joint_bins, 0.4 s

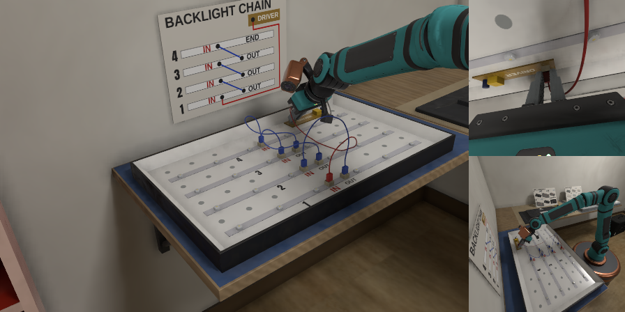R joints 38 15 99 20 28 -29, 758 -506 48, 59 -26 -76, 40 91 0, 12. Camera 276 534 554, 49 -72 -48, -84 -53 -7

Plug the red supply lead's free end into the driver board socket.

128 128 126 127 130 129 62
